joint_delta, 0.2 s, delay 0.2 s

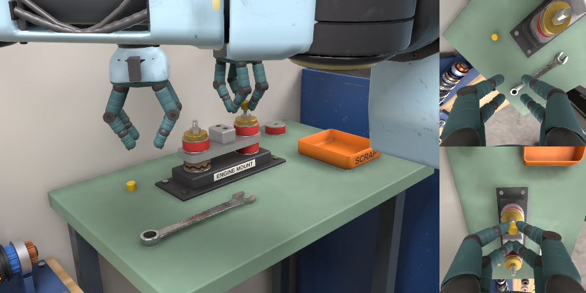R joints 109 18 -113 86 -70 75 63, 493 -47 128, 0 0 -100, -100 1 0, 7, tips 18 -12 128, 19 12 131, -19 4 130, -19 -4 130. L joints 93 50 -91 110 -88 90 -69, 451 178 131, 1 0 -100, -63 -78 0, 26, tips 19 21 131, 19 -21 131, -19 -21 131, -19 21 131. Torso joints 702. Base. Camera -119 495 346, 73 -59 -35, -64 -77 -4

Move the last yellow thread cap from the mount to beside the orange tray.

R505498503499503506501493t501524487i500458468m500465470r500535470 L505539525561514525121501t500500500i500500500m500500500r500500500 B500500500
